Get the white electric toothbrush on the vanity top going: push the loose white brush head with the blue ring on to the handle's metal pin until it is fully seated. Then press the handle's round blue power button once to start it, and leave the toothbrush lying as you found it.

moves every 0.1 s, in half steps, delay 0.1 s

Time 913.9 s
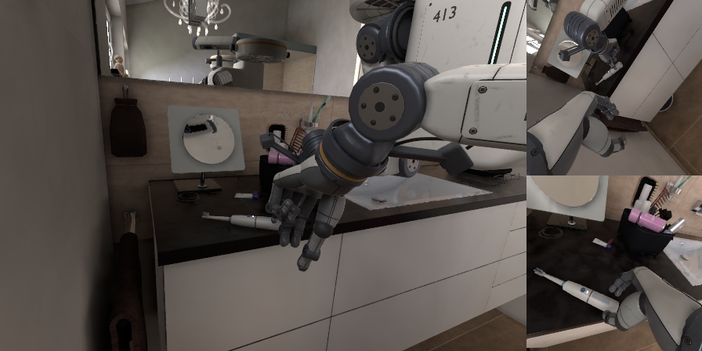C514 R512565405466594504512500599036t515521624i523572625m506572625r490540566l479539560e584527411 L515547332477597496520500402040t515481624i523425625m506426625r490459566l479461559e576497264

R502518499
R500514500501500502500
R500510500501500502500
hold
hold
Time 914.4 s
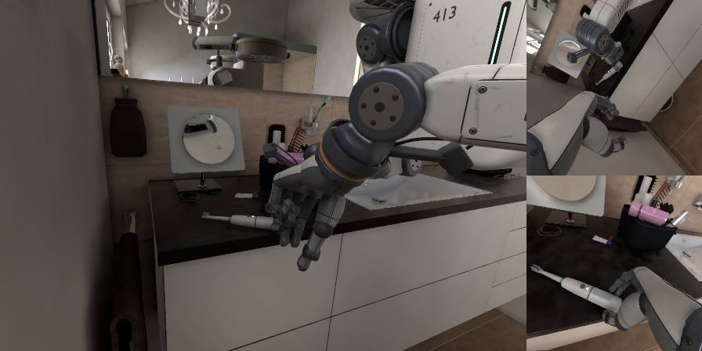C514 R512569405463593505512500599036t515521624i523572625m506572625r490540566l479539560e585527411 L515547332477597496520500402040t515481624i523425625m506426625r490459566l479461559e576497264

hold
Rt500506500i500496500m500495500
hold
Rt500506500m500495500
Rt500505500i500496500m500495500
Rt500499500m500500499
Ri500496500m500500499
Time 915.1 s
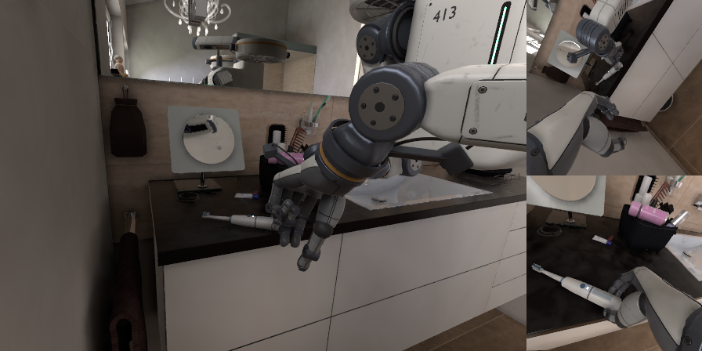C514 R512569405463593505512500599026t515526625i523568625m506568626r490540566l479539560e585527411 L515547332477597496520500402040t515481624i523425625m506426625r490459566l479461559e576497264

Rt500506499i501500500m500497499
Rt501516496i500497499m500493498r500500498l500500498
Rt502523493i499493498m499489497r500500497
Rt502524492i498490497m499487496r500500497l501500497
Rr500500497
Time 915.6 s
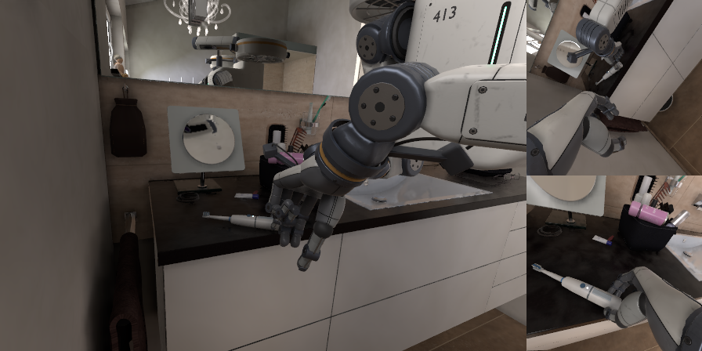C514 R512569405463593505512500599023t516528624i524566625m507567625r490540564l479540558e585527411 L515547332477597496520500402040t515481624i523425625m506426625r490459566l479461559e576497264

Rr500500497l501501498
Rr500500497l500500498
Rr500500497l500500498
hold
R494502523498504501500t501522493r500501497l500501498
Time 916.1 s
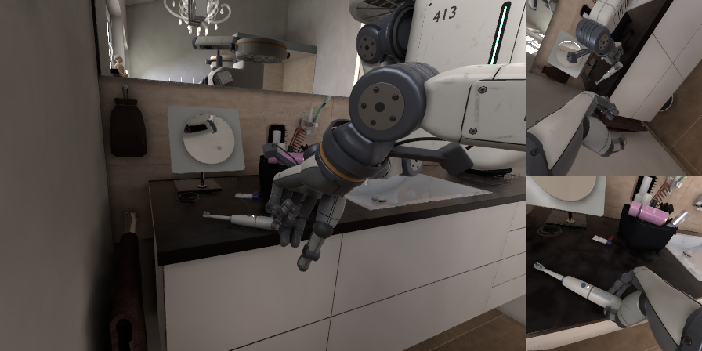C514 R512569405463593505512500599023t516529624i523566625m506567625r490540560l479540555e585527411 L515547332477597496520500402040t515481624i523425625m506426625r490459566l479461559e576497264

R483502563498508501500e492498533
R476502593500510500500e487496545 L500500500
R473500601502510499500m500488495r499501499l500501498e484494548
R472500599500510500500e479494551
R469502599500512500500e476494546
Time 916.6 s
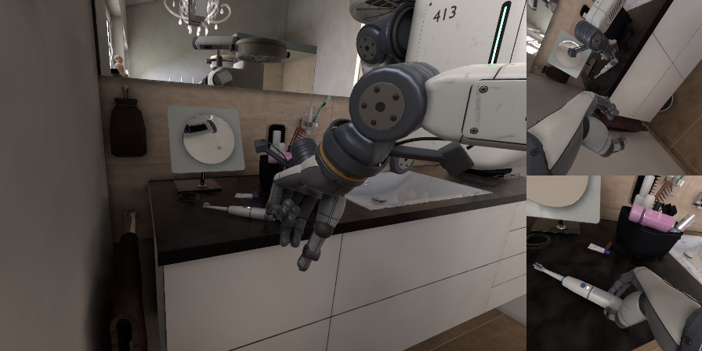C514 R507569422463593507519500598023t516528624i523566625m506567625r490541557l479541552e583526419 L515547332476597496520500402040t515481624i523425625m506426625r490459566l479461559e576497264

R468500591500512500500r500501499e473496534
R467500577502510499500e470500524
R470500560502508499500e471502517
R475500544500508500500e475502513
R484502526
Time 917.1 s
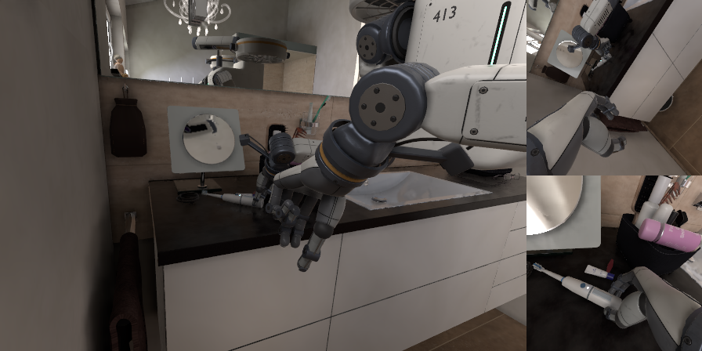C514 R499569444465593510528500596023t515528624i523565625m507566625r490542556l478542551e576525428 L515547332477597496520500402040t515481624i523425625m506426625r490459566l479461559e576497264

R492500511
hold
hold
Rt500512497i500496499m499494498
Rt499500500i500499500m500499500
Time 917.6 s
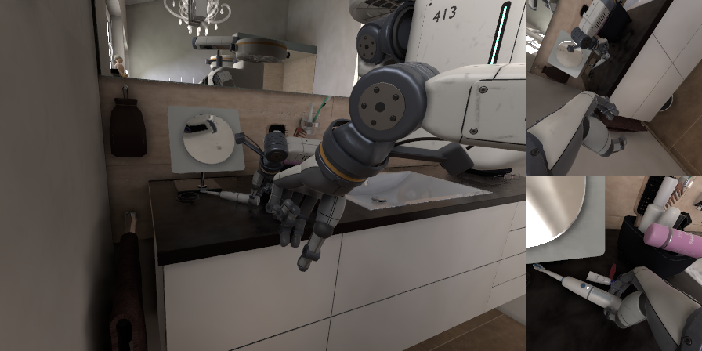C514 R497569448465593511530500595023t515528624i523566625m507567625r490542556l478542551e574525429 L515547332477597496520500402040t515481624i523425625m506426625r490459566l479461559e576497264

Rt500498500i500502500m500502500
R500502500t500496500i500504500m500504500
Rt500494500i500507500m500506500r500499502l500499501
Rm500504500r500497503l501497503
Rt500497500i500502501r500499506l500498505
Rr500500504l500499503
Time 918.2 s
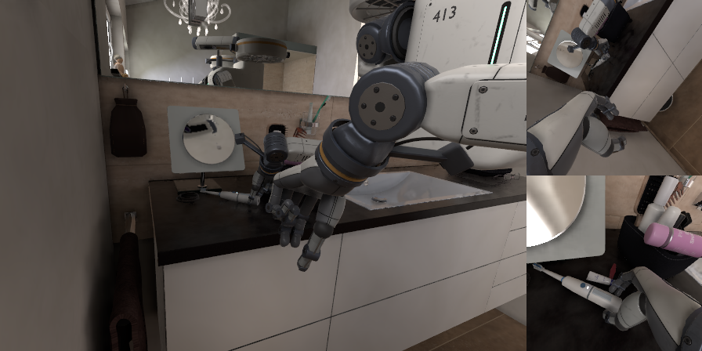C514 R497569448465593511530500595036t515522625i523572625m507573625r490541558l478540552e574525429 L515547332477597496520500402040t515481624i523425625m506426625r490459566l479461559e576497264

Ri500499500r500499503l500500502
Rr500500502l501500502
R502492499500498500500t500501500r500500502
R506480499500496500500r500500502
R510466497500492500500r500500502l500500502
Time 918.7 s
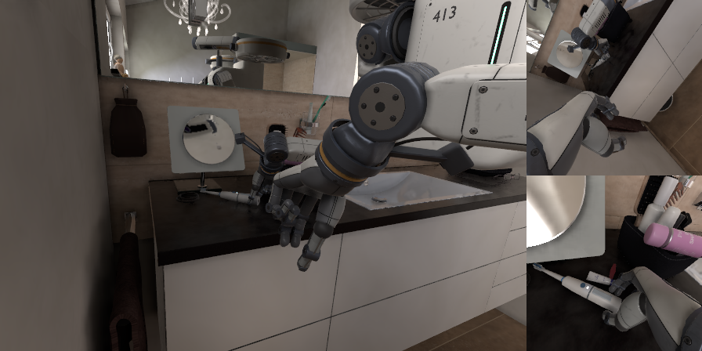C514 R497568447464593510529501596037t515521625i523572625m507573625r490540563l479539557e574525429 L515547332477597496520500402040t515481624i523425625m506426625r490459566l479461559e576497264

R513454498500488500500r500500502
R522452491500484500500l500500502
R537462476500482500500e547476517
R544470468500482500500
R541478470500482500500
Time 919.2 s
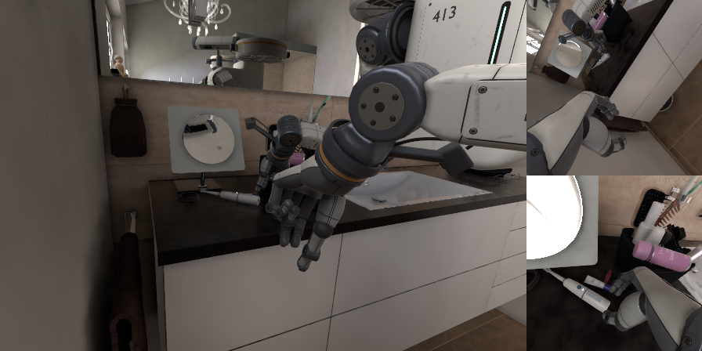C514 R502557445463593506518500598036t515522625i523572625m507573625r490540566l479539559e582521432 L515547332477597496520500402040t515481624i523425625m506426625r490459566l479461559e576497264

R531482477500486500500
R521488485500490500500
R513494491
R505498497500498500500
hold
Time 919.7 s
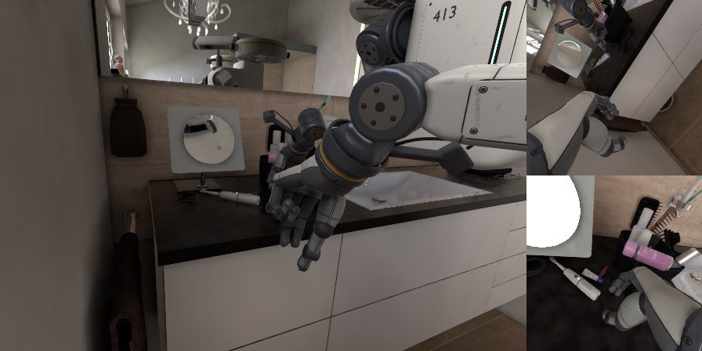C514 R510553439463593502506500600036t515522625i523572625m507573625r490540566l479539560e591516434 L515547332477597496520500402040t515481624i523425625m506426625r490459566l479461559e576497264

R500500500
hold
hold
hold
hold
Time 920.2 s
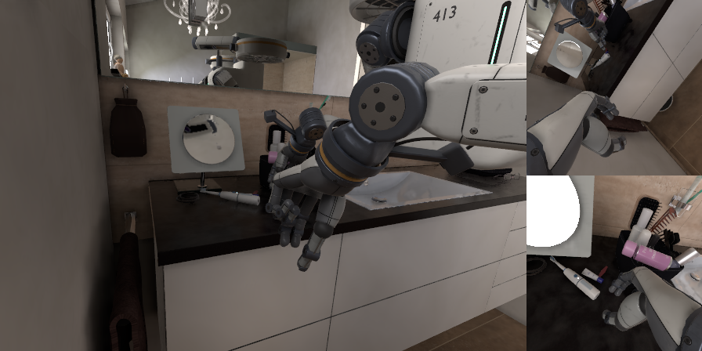C514 R510553439463593502506500600036t515522625i523572625m507573625r490540566l479539560e591516434 L515547332477597496520500402040t515481624i523425625m506426625r490459566l479461559e576497264

hold
hold
hold
hold
hold
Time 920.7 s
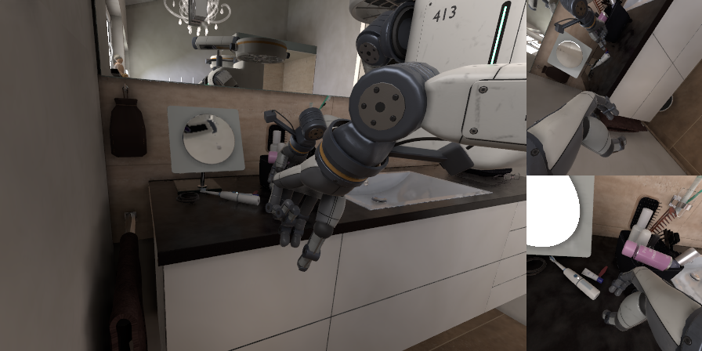C514 R510553439463593502506500600036t515522625i523572625m507573625r490540566l479539560e591516434 L515547332477597496520500402040t515481624i523425625m506426625r490459566l479461559e576497264

done
